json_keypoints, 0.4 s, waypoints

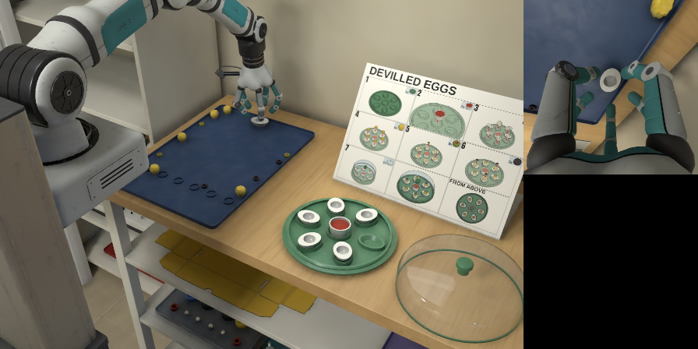R 771 84 62, 9 1 -100, 89 -46 7, 61, tips 0 -38 147, 36 -12 146, 23 31 147, -22 31 146, -36 -12 147. Base. Camera -402 -757 867, 66 47 -58, 56 -83 -4
{"arm": {"points": [760.3, 83.2, 181.1, 735.0, 102.9, 58.6, 806.6, 66.0, 64.5], "thumb": [0.0, -38.2, 146.8], "index": [36.1, -11.9, 146.5], "middle": [22.8, 30.8, 146.6], "ring": [-22.4, 31.4, 146.3], "little": [-36.3, -11.8, 146.7]}, "base": [0.0, 0.0, 0.000]}

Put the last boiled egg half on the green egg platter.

{"arm": {"points": [764.7, 81.8, 147.8, 738.5, 100.6, 25.3, 811.4, 65.7, 31.2], "thumb": [0.0, -38.9, 146.8], "index": [36.2, -12.0, 146.4], "middle": [22.9, 30.9, 146.6], "ring": [-22.4, 31.6, 146.3], "little": [-37.1, -11.9, 146.6]}}
